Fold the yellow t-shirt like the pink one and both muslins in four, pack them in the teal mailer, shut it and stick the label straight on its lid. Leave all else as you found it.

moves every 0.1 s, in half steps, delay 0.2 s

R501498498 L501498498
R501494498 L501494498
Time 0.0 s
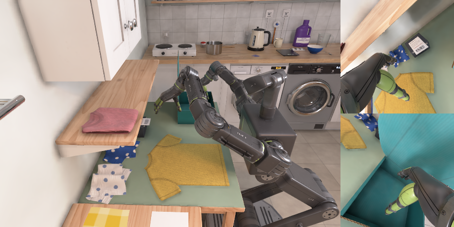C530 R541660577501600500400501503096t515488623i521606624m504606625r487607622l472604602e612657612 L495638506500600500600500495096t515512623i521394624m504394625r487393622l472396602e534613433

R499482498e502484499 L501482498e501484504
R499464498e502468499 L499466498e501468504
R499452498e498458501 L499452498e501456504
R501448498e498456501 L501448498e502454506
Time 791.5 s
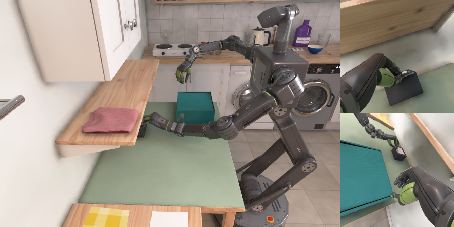C530 R521648618494600493433491426021t515529624i521565625m504565625r487566622l472567609e610595663 L461671536428548549554584498000t515460624i521449626m504446625r487446622l472451609e561640465

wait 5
L501498498
L501496498
L499492498
L499490498
L499488498
L499486498
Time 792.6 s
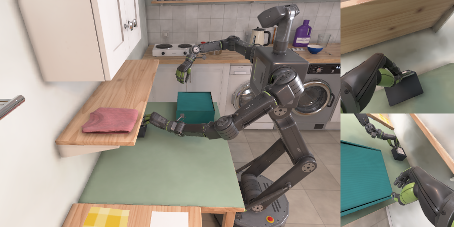C530 R521648618494600493433491426021t515529624i521565625m504565625r487566622l472567609e610595663 L461671536428548549555584498000t515460624i521449626m504446625r487447622l472451609e561640465

L498484499
L498486499
L498486499
L498486499
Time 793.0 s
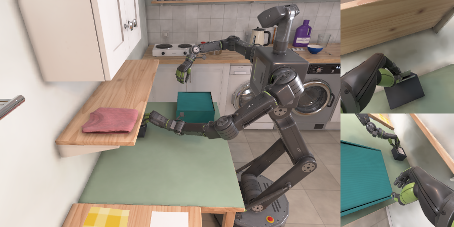C530 R521648618494600493433491426021t515529624i521565625m504565625r487566622l472567609e610595663 L460669536428548550555584498000t515459624i521449626m504447624r488450621l472451609e561640464

L496486499
L498486499t501491497m500502499r500499500
L499486498
hold
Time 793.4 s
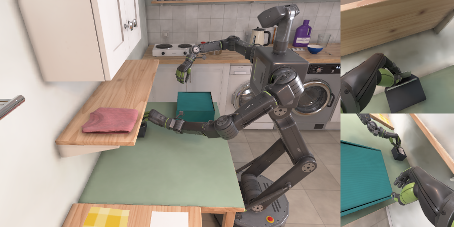C530 R521648618494600493433491426021t515529624i521565625m504565625r487566622l472567609e610595663 L459666536428548549555584498000t515459624i521449626m504446625r488450621l472451609e560639464

hold
hold
L501496498
L499492498
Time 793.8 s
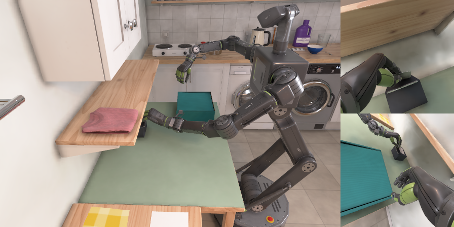C530 R521648618494600493433491426021t515529624i521565625m504565625r487566622l472567609e610595663 L459665536428548549555584498000t515459624i521449626m504446625r488449621l472451609e560638463

L499488498
L499486498e494490500
L499486498
L499486498
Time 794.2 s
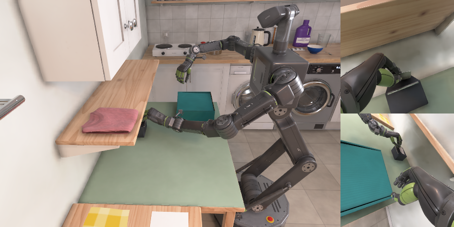C530 R521648618494600493433491426021t515529624i521565625m504565625r487566622l472567609e610595663 L458664536428548550555584498000t515459624i521449626m504446625r488449621l472451609e560638463

L499486498m500503498
L498486499
L498486499
L499486498
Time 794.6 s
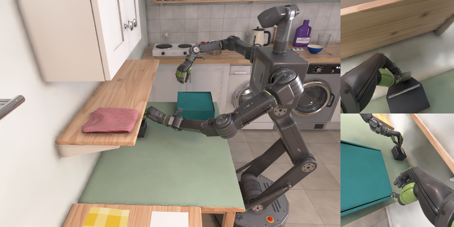C530 R521648618494600493433491426021t515529624i521565625m504565625r487566622l472567609e610595663 L458662536428548549555584498000t515459624i521449626m504446625r488449621l472451609e559636462

L499486498
L499486498
L499486498
L499486498
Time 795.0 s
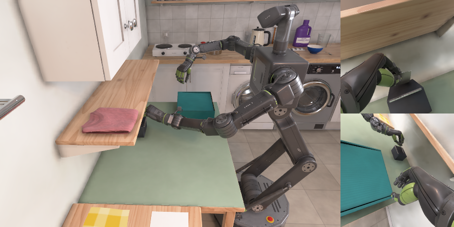C530 R521648618494600493433491426021t515529624i521565625m504565625r487566622l472567609e610595663 L457659536428548549555584498000t515459624i521449626m504446624r488449621l472451609e558635462

L501486498
L501486498
L501484498
L501484498
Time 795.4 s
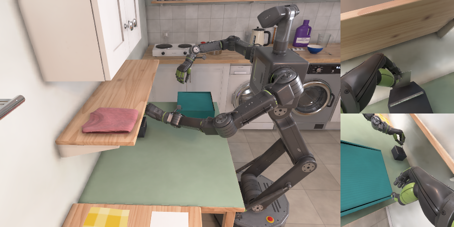C530 R521648618494600493433491426021t515529624i521565625m504565625r487566622l472567609e610595663 L456657536428548549555584498000t515459624i521449626m504446624r488449621l472451609e558635461

L501486498
L501486498
L499484498
L501486498
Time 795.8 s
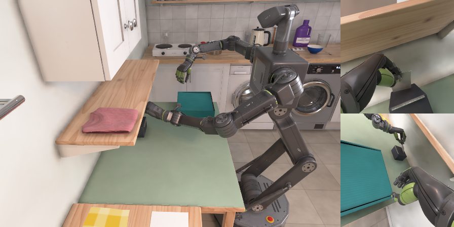C530 R521648618494600493433491426021t515529624i521565625m504565625r487566622l472567609e610595663 L456654536428548550555584498000t515459624i521449626m504446624r488449621l472451609e558634461

L504488499
L506488498
L508486498
hold
